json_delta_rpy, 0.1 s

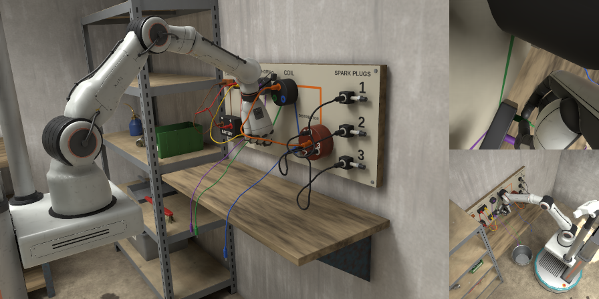R 784 216 935, 25 68 -69, -1 -71 -71, 0, tips 23 53 155, 26 78 158, 9 64 89, -14 62 79, -32 60 72. Base. Camera -118 -1049 1315, 49 83 -26, 85 -52 -7

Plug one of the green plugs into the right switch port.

{}
